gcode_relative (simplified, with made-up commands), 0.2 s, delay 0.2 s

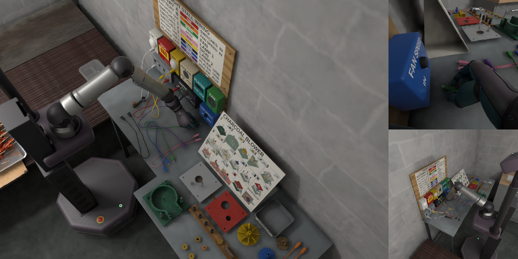R 646 -254 14, 55 -29 -78, -46 -89 0, 9, tips 16 30 124, 15 65 125, 7 44 74, -10 40 66, -21 39 59. Base. Camera 27 -1000 1634, 32 39 -87, 79 -61 1

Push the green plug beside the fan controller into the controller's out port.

G91 G1 X0.0 Y0.0 Z0.0 A0.0 B0.0 C0.0 S0.0
M100 (thumb) 0.4 3.1 -0.6
M100 (index) 0.1 -3.9 0.1
